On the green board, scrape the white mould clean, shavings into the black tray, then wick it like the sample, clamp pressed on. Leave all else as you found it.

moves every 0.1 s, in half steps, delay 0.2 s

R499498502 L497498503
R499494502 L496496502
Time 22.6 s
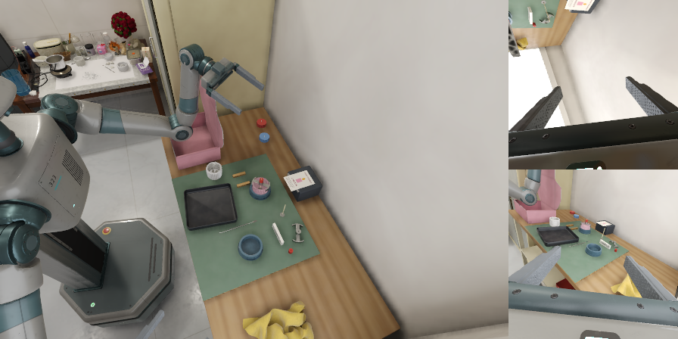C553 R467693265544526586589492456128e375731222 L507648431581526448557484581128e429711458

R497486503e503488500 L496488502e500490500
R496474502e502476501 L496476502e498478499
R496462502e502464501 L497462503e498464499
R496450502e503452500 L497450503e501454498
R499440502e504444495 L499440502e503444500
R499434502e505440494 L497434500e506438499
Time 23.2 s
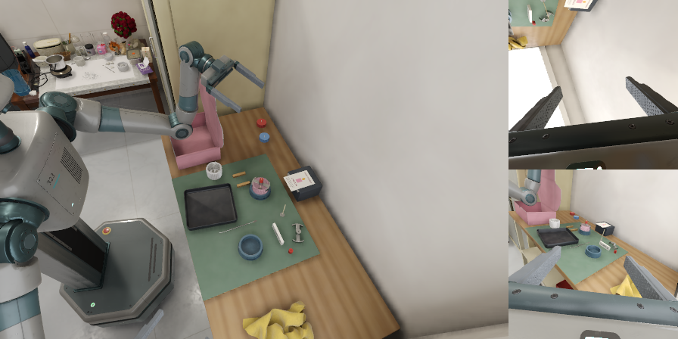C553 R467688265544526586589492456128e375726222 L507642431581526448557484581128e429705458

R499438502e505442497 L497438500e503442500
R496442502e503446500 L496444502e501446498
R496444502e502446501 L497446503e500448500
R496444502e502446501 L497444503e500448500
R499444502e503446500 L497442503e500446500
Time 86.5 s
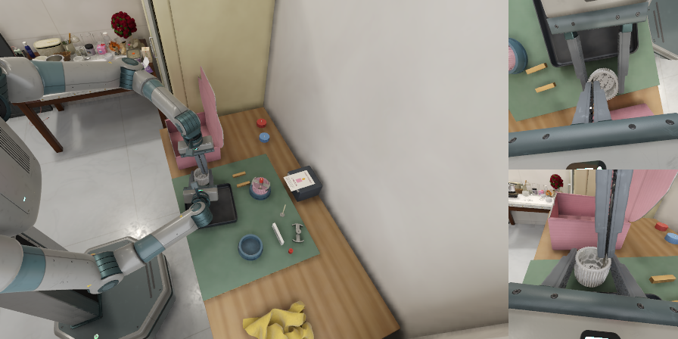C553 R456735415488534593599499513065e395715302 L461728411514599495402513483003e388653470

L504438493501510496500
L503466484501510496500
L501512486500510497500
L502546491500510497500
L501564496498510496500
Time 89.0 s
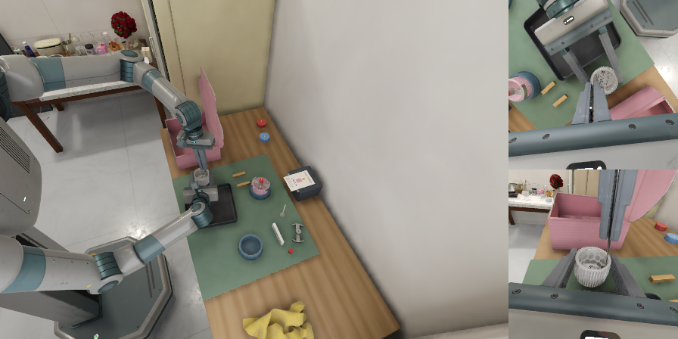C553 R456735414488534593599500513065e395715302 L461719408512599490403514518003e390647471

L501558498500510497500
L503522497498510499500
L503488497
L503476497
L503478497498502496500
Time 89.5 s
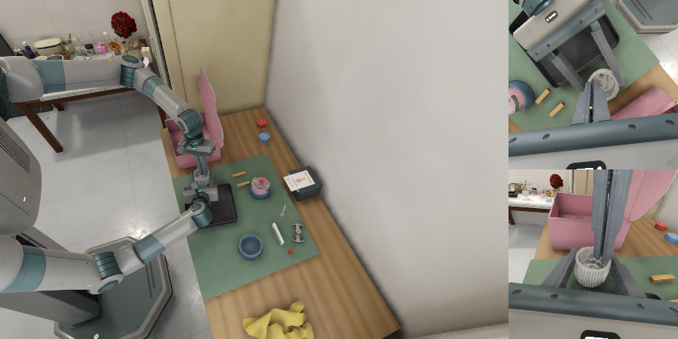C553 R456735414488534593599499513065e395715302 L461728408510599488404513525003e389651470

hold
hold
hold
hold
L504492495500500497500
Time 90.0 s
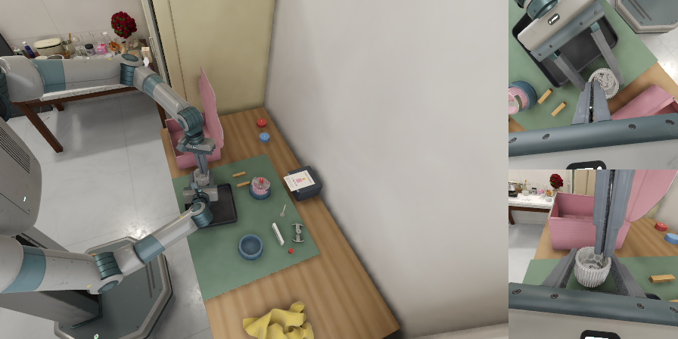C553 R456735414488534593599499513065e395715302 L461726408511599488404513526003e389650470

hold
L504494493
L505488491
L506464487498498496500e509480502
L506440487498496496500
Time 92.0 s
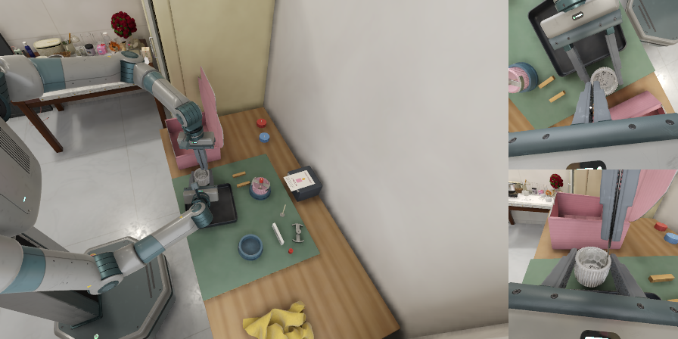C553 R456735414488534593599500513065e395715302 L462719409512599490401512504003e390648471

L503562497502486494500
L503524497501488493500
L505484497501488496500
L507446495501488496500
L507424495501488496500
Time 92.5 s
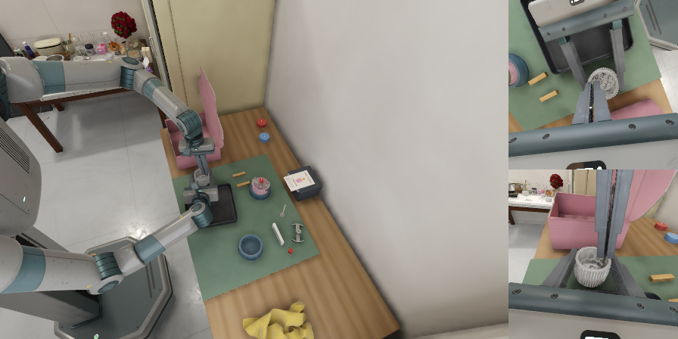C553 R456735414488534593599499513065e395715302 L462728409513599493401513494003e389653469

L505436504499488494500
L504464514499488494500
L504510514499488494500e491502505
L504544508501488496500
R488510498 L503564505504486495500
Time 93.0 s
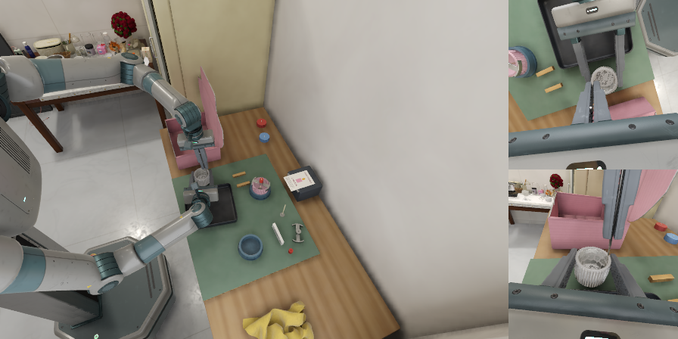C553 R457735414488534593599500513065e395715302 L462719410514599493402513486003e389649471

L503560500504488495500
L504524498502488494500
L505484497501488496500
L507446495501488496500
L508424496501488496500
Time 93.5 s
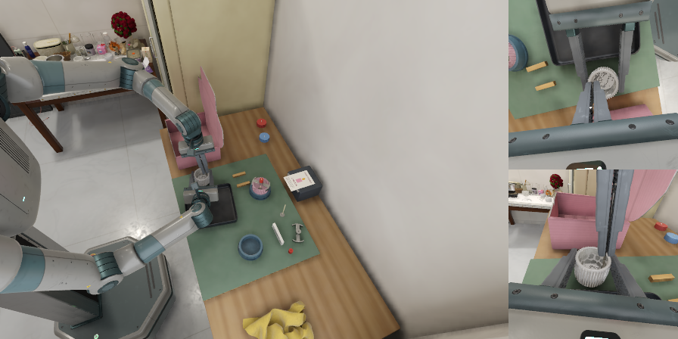C553 R456735414488534593599499513065e395715302 L462727411514599496404513476003e388653469

L505436507501488496500
L501466514501488493500
L501510514501488493500
L501544508502486494500
L502564507505486497500
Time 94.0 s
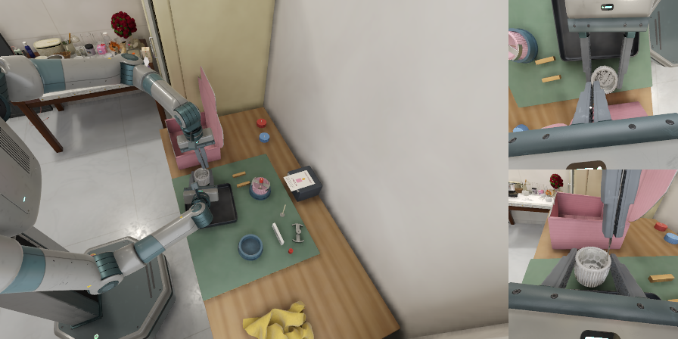C553 R457735414488534593599499513065e395715302 L462720411515599496406513468003e389650471

L503562503504488495500
L504524501503488497500
L504486501501488496500
L507448501503488497500
L508424499504488495500
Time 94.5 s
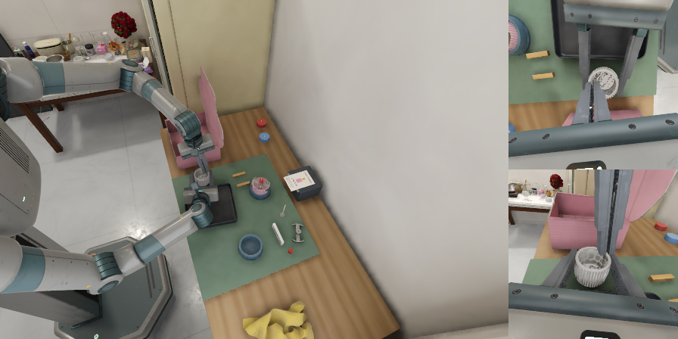C553 R456735414488534593599499513065e395715302 L462728412515599498409513461003e388655468

L504436508504488495500
L499464514502488494500
L497508516501488496500
L500542510504488495500e493518496
L501546506505490497500
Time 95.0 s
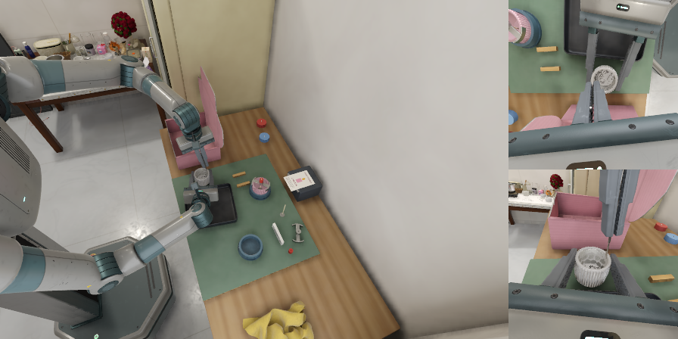C553 R457735414488534593599499513065e395715302 L462719412515599498412512453003e388652470

hold
hold
hold
L503504505
hold
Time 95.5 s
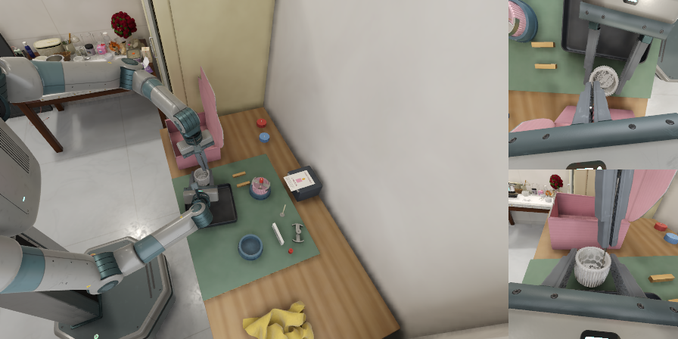C553 R456735414488534593599499513065e395715302 L461725413515599500414513450003e388654469

hold
L503520505504496495500
R490512497 L503532505504492495500
L503516505504488495500
L505482504504488495500
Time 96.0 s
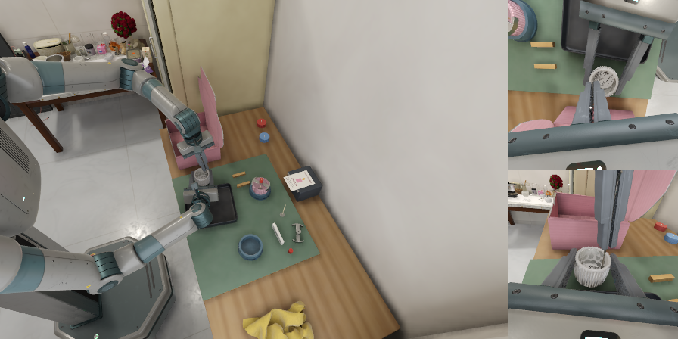C553 R456735414488534593599499513065e395715302 L461727413515599500415513448004e388655468

L506448502504488495500
L507424501505488497500
R490512497 L502434510504488495500
L494466516504488495500
L494512516504486495500
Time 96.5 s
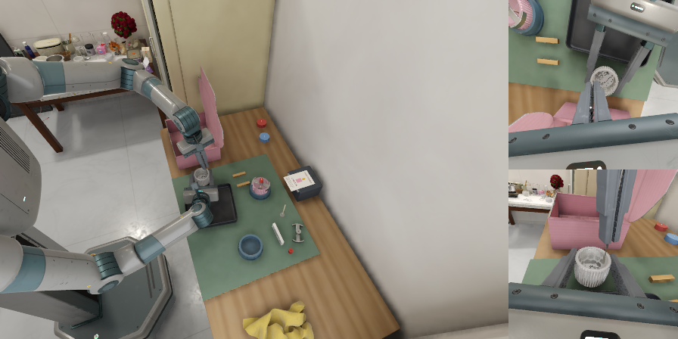C553 R456735414488534593599499513065e395715302 L462719413515599501420513441003e389652469

L498546512504486498500
L499564507506486499500
L502560504507488498500
L502524504505488497500
L503486505504488498500
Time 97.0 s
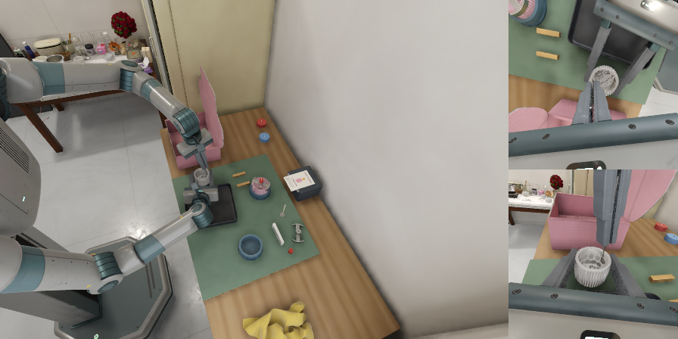C553 R456735414488534593599499513065e395715302 L461728413514599503426513434004e388657468

L506450505504488498500
L506426505504486498500
L498434512505486497500
L492464516504488495500e497480513
L490510515505488497500
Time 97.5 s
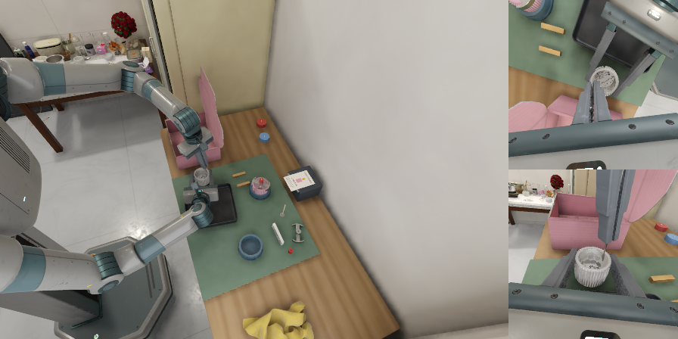C553 R456735414488534593599499514065e395715302 L461719414514599504432513427003e389654468

L495546512504488498500
L496566507507486501500
L501562506506486499500
L503524505505486497500
L503484505505488497500
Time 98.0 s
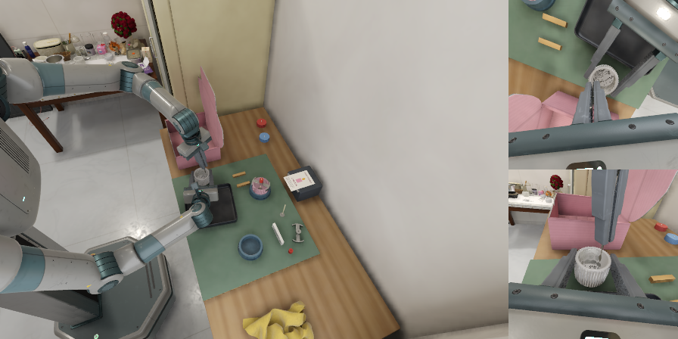C553 R456735414488534593599499513065e395715302 L460727414513599506438513422004e388658467

L506448505504488498500
L506424505504488498500
L498436509505488497500
L489464514505488497500
L490510512505488497500
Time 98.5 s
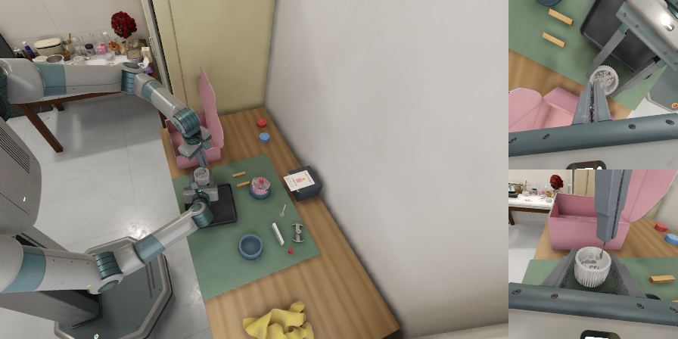C553 R456735415488534593599499513065e395715302 L460720415512599507445512417003e389655467

L494546511504486498500
L496566507506486499500
L499564507506486499500
L501524506506488499500
L501486508504488501500
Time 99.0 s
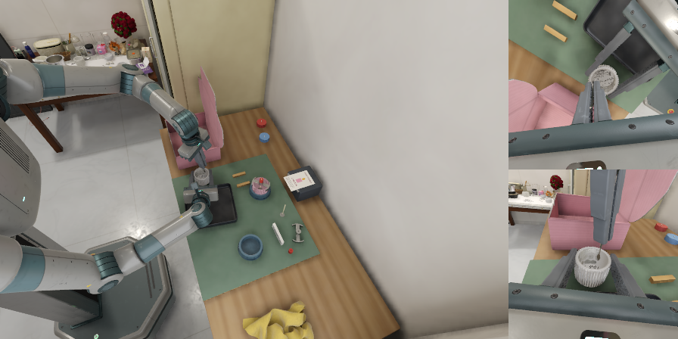C553 R456735415488534593599499513065e395715303 L459728415512599508454513412004e387660466

L504448508506488499500e519474502
L505424507506486499500e522462505
L495434509507488498500
L485466511507488498500
L485512511507488498500
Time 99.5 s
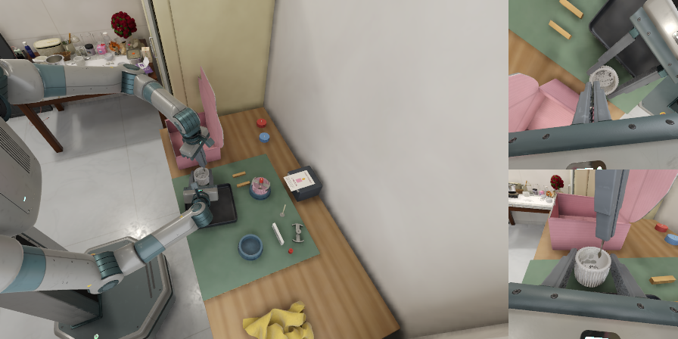C553 R456735415487534593599499514065e395715303 L459720415511599509461512409004e389656466

L492546509506486499500
L495566506506486502500
L498562506504486501500
L498528506504488501500
L499490507504488501500
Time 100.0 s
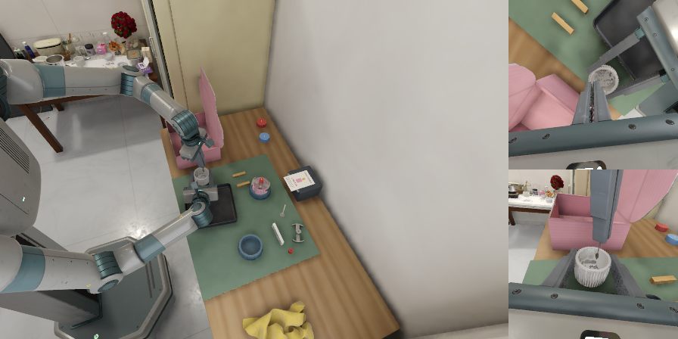C553 R456735415487534593599499514065e395714303 L458727416510599510469513406004e388661465

L499478507
hold
hold
hold
hold
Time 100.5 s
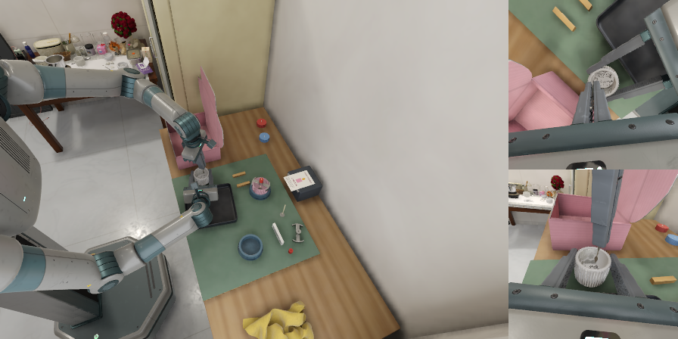C553 R456735415487533593599499514065e395715303 L458726416509599510473512404003e388661465

hold
hold
hold
L499492507
L501486508
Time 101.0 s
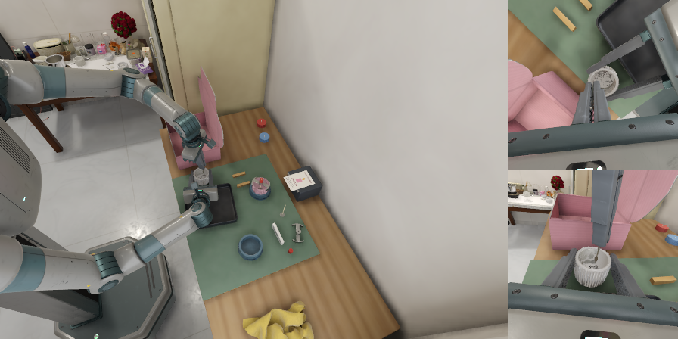C553 R456735415487533593599499514065e395715303 L458726416509599510473512404003e388661465

R494514492 L504462508507496498500
L504440508507492498500
L495442509507490498500
R495514491 L484468510506490499500
L484512510506490499500
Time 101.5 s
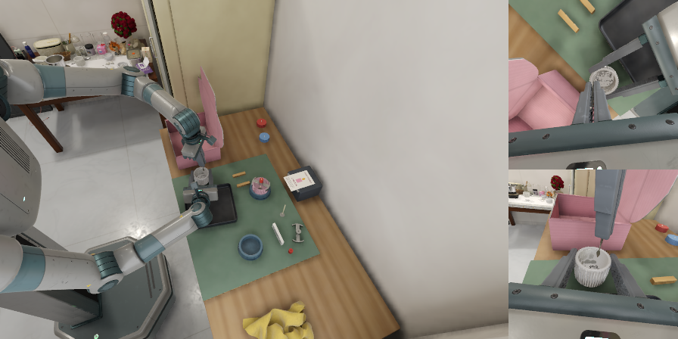C553 R456735415487534593599499514065e395714303 L459720416509599511477513404004e389658465

L491546508506490502500
L495566506506490502500
L501562506506490502500
L501526506506490499500
L499486507504490501500e511490499
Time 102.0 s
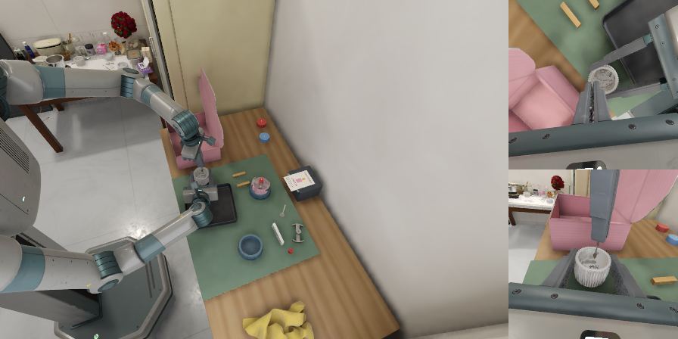C553 R456735415487533593599499514065e395714303 L457727416509599511483513402004e388662464

L501450508506490499500
L504426508506492499500
L494436508506492499500
L484466507507490501500
L485512506506490502500
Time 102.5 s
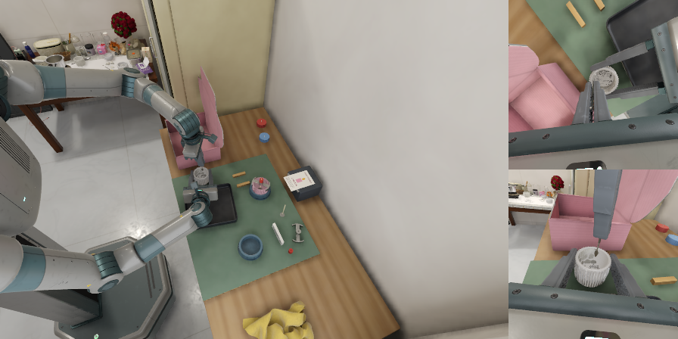C553 R456735415487534593599499514065e395715303 L458720416508599512489512401003e389659465

L491548505506490502500
L493566505505490504500
L498562506506490502500
L498526506504490501500
L499486507504490501500
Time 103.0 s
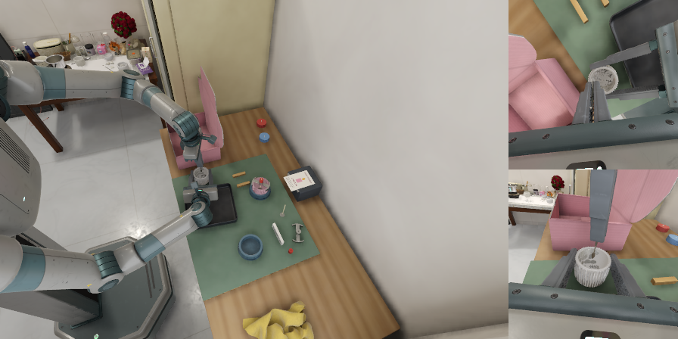C553 R456735415487534593599499514065e395715303 L456727416507599512496513401004e388663463

L501448508504490501500
L501426508506490502500e525464505
L492436506506490502500e518462510
L482466503507490501500e508470512
L483512502506490502500e505482507
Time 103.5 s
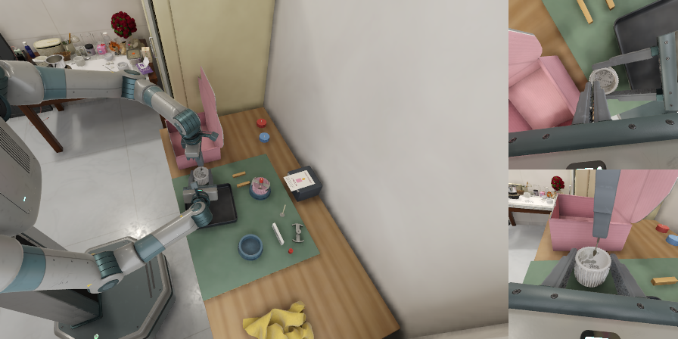C553 R455735415487533593599499514065e395715303 L457720417506599512503512401003e389660464

L489548504506490502500
L495566503505490504500
L498562506503490503500
L498526506503490503500
L498484506506492502500
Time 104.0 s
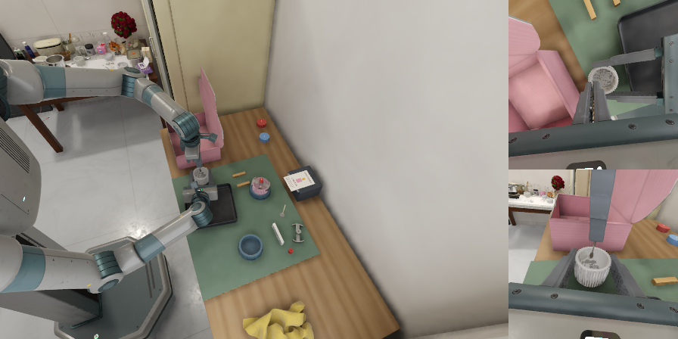C553 R455735415487534593599499514065e395715303 L455727416505599513509513401003e389661464

L499448507506492502500
L499426507506490502500
L491438505506490502500
L483466502506490502500
L484512500504490501500
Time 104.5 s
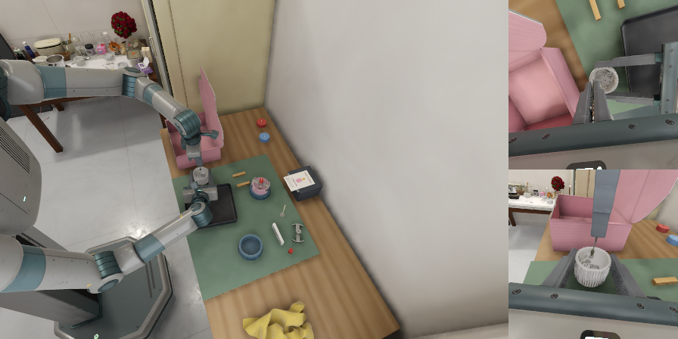C553 R455735415487533593599499514065e395715303 L455720417503599513516513402004e390659464

L490544502505490504500
L492548504
L495532503
hold
hold
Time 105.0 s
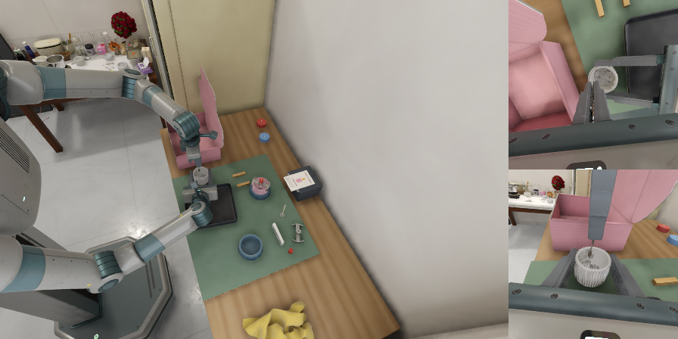C553 R455735416487534593599499514065e395715303 L455724416503599514521513403003e389662463

hold
hold
hold
L496520505504498501500e503502497
L496532505503494503500
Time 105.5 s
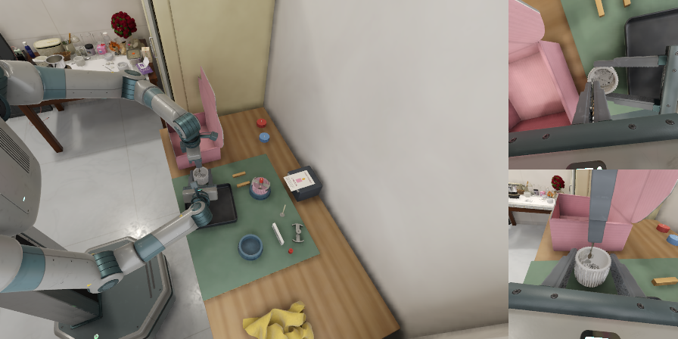C553 R455735415487534593599499514065e395715303 L455725416503599514521513403003e389662463

L496516505503492503500
L498484506505490504500
L499450507506490502500
L499426507506490502500e524454509
L489438504506490502500e520452514
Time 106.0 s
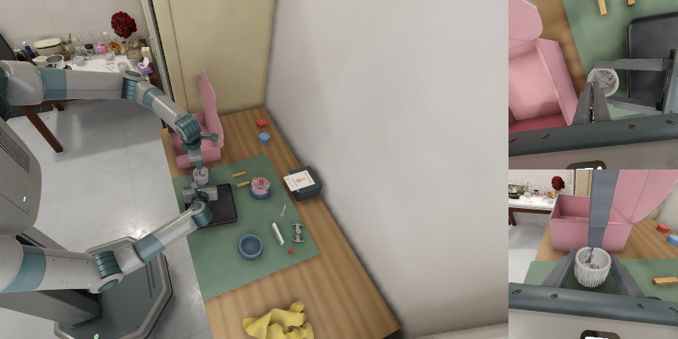C553 R455735415487533593599500514065e395715303 L455725416502599514526513404003e390662463

L480466499503490503500e511464512
L481514498505490504500e503496500
L489548501503490505500e502516488
L494566501503490505500
L496562502503492505500
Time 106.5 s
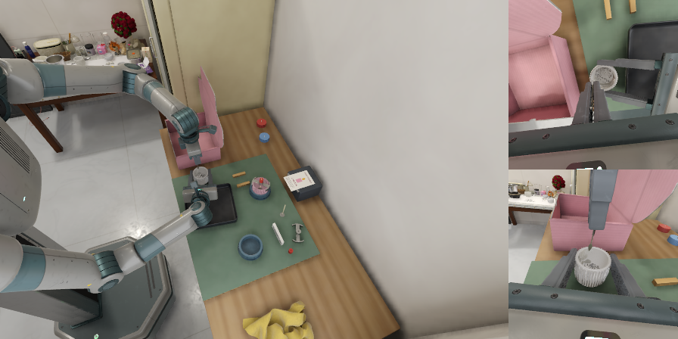C553 R455735416486534593599499515065e395715303 L454723416501599514533513407003e391657465

L496526505505492504500
L496486505505492504500
L498450506503490503500
L498426506503490503500e521454509
L489438501503490503500e520452511
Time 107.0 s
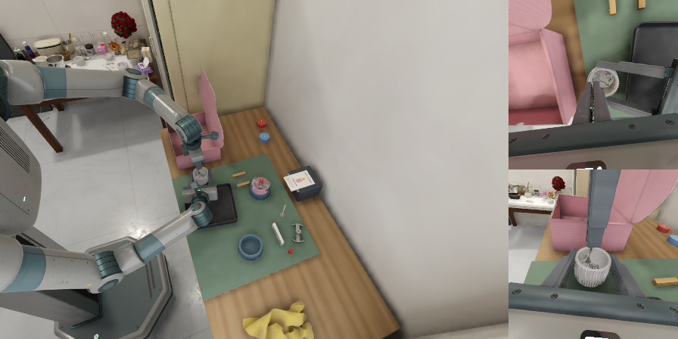C553 R455735415486533593599500515065e395715303 L454725416500599514538513409003e391660463

L481468495505490504500e514464509
L484514494505490504500e507494498
L488548498503490505500e503514490
L494566501503490505500
L496562502502490504500
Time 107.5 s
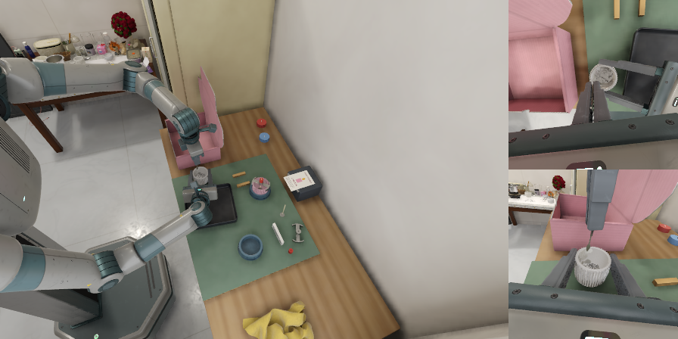C553 R455735416486534593599500515065e395715303 L453721416499599514545513411003e392655465

L496526505505492504500
L496486505505492504500
L496448507503490503500
L496426507503490503500
L490438500505490504500e516466506
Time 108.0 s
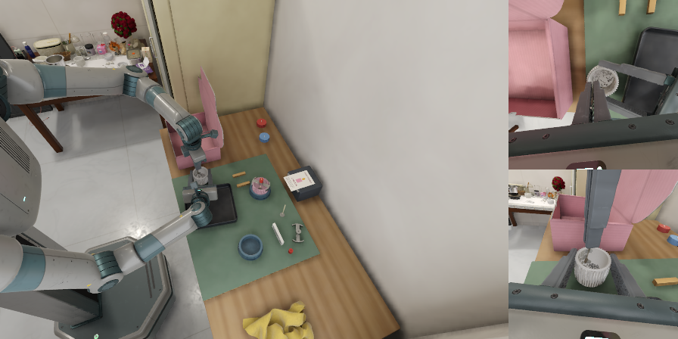C553 R455735415486533593599500515065e395715303 L453725416498599513550513415003e392657464

L482468493505490504500e514474501
L484514492505492504500e511484499
L490548497502492504500e506504492
L493566499501490506500
L496560502502490507500
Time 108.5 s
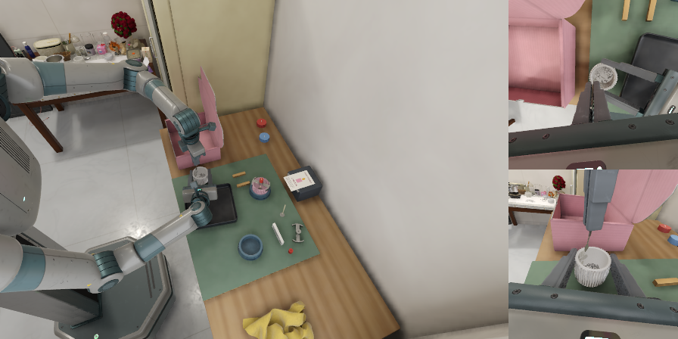C553 R455735416486534593599500515065e395715303 L452721415498599514556513418003e393653465

L495526503503490505500
L495490503503492505500
L492480504
L493480502
hold
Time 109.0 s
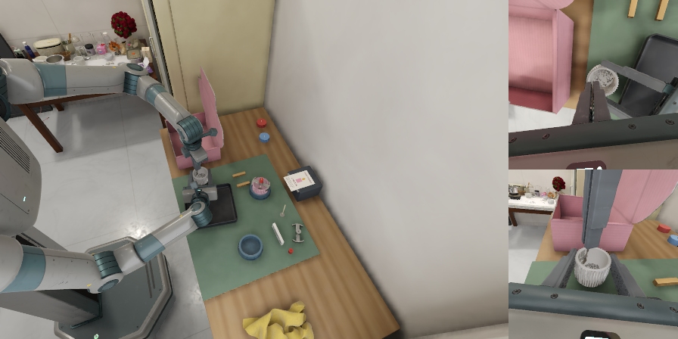C553 R455735415486533593599500515065e395715303 L452727415496599513561513421003e393655464

hold
hold
hold
hold
L495466503503496505500
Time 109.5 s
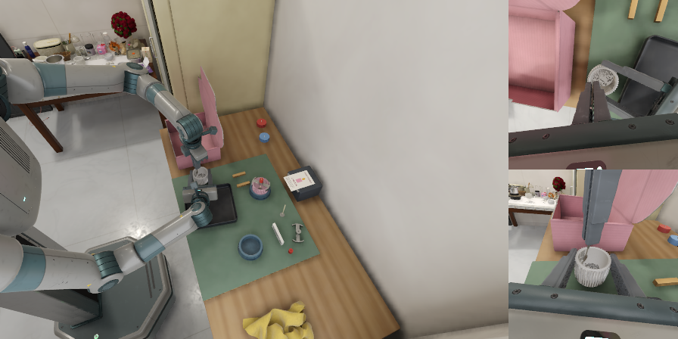C553 R455735415486533593599500515065e395715303 L452726415496599513561513422003e393655464

L495442503503492505500
L488442498503490505500
L485470490503490503500
L485514490503492503500
L489550494502492504500
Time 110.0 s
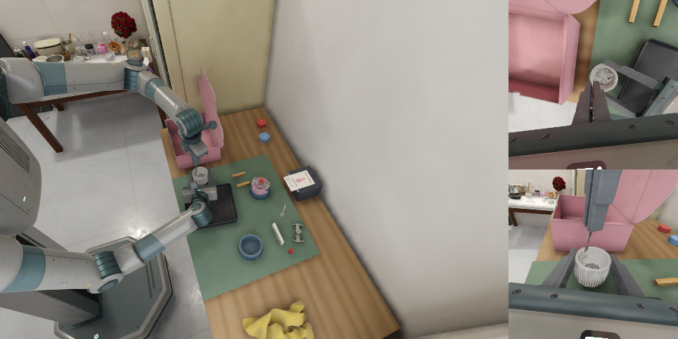C553 R455735415486533593599500515065e395715303 L452718415496599513565513425003e394652465

L493566499501490506500
L496560502501490506500
L495526503503490505500e505506491
L495486503502490504500
L495450506502490504500
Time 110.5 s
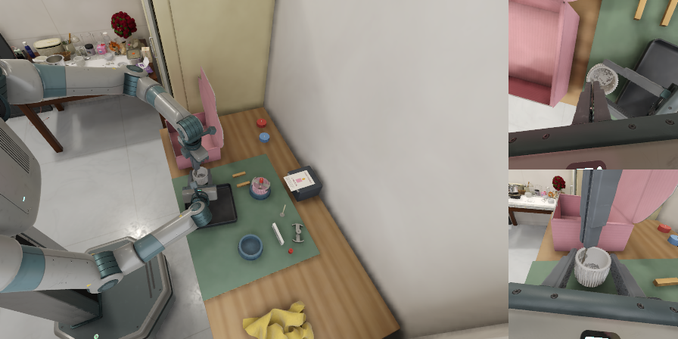C553 R455735415486533593599500515065e395715303 L452728414495599512569513429003e393657463

L495428506502490504500
L491438498503492505500e516466506
L485468487503492505500e517472501
L486512489503492505500e514484496
L491548492502490504500e508504491
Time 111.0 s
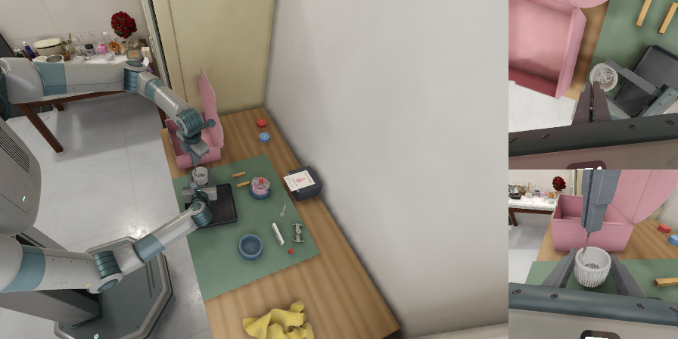C553 R454735415486533593599500515065e395715303 L451719414494599512574513434003e394652465

L494566498501490506500
L494562501501490506500
L493526502502492504500
L492486504502492504500
L493450505502490504500
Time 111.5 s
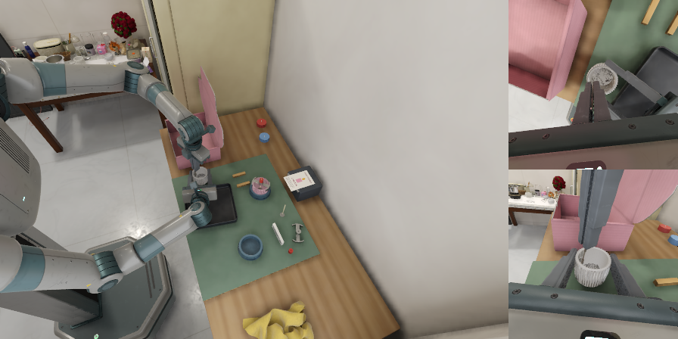C553 R454735415486533593599500515065e395715303 L451728414493599512578513439003e395654463

L493428505501490506500
L490438497501490506500
L486468486502492504500
L487514487503492505500
L492548491502492507500
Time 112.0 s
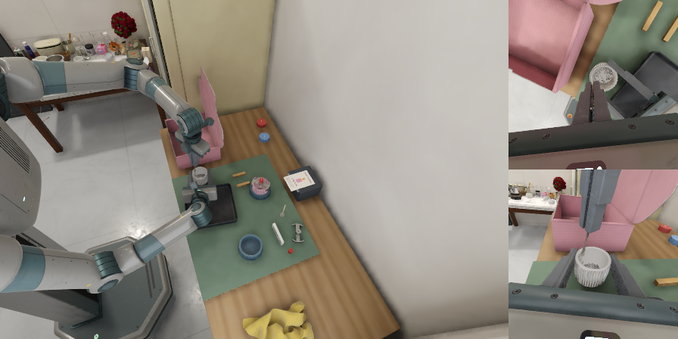C553 R454735415486533593599500515065e395715303 L451719414493599511582512444003e395651465

L494568498499490507500
L494562501501490506500
L493526502499492504500
L493492502502494504500
L493480502
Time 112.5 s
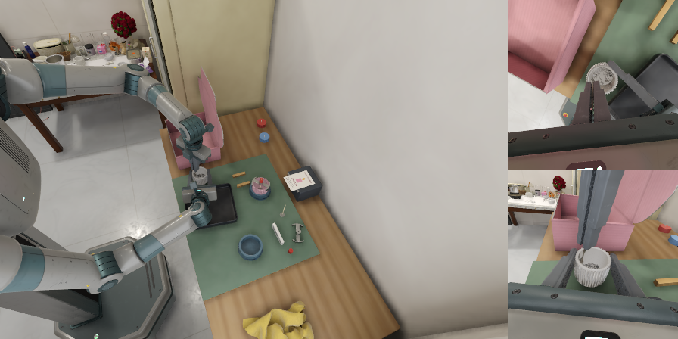C553 R454735415486533593599500515065e395715303 L451728413491599510585513450003e394656463

hold
hold
hold
hold
hold
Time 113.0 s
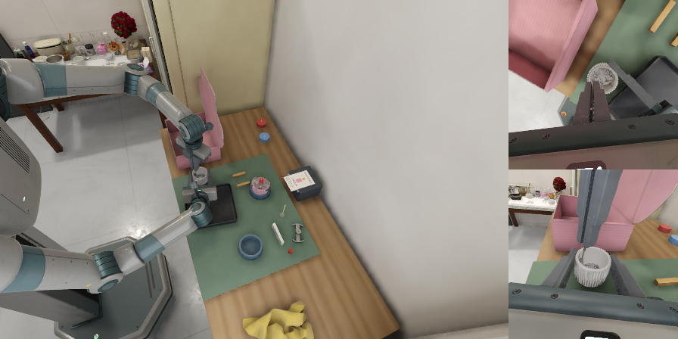C553 R454735415486533593599500515065e395715303 L451726413491599510586513451003e394655463

L504494495500500503500
L515494491500500500500e515492491
L527496486496498489500e503496500
L536498485492498475500
L538500485490498465500
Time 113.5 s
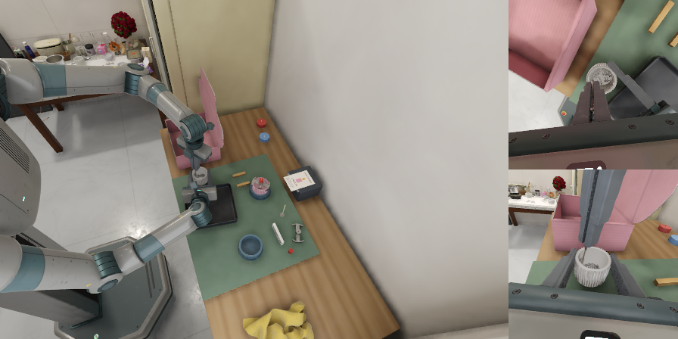C553 R454735415486533593599500515065e395715303 L453725412492599509586512451003e395654462

L537498487488500464500
L530498489490500468500
L526492490494500476500
L524470494496500486500
L525446495
